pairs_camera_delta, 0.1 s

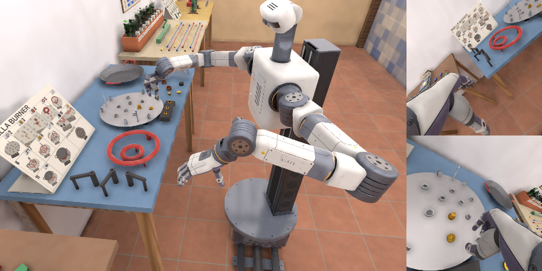R -281 -222 1440, 0 78 63, -79 -38 48, 19, tips 15 23 125, 15 71 125, 6 44 74, -10 40 66, -21 39 59. L -3 135 784, 0 78 63, 98 12 -16, 96, tips 15 12 123, 21 -106 124, 4 -106 125, -13 -107 122, -28 -104 102. Base. Camera 819, -1 -78 -63

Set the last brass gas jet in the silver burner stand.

R: position x=+22 y=-4 z=+6 rotation rx=-0.5 ry=-7.2 rz=-6.2 grip=+1 thumb thumb_x=+0 thumb_y=+0 thumb_z=+0 index index_x=+0 index_y=+0 index_z=+0 middle middle_x=+0 middle_y=+0 middle_z=+0 ring ring_x=+0 ring_y=+0 ring_z=+0 little little_x=-1 little_y=+0 little_z=-1 | L: position x=+0 y=+0 z=+0 rotation rx=-0.1 ry=+0.0 rz=+0.0 | base forward=+0 left=+0 turn_left=+0.0
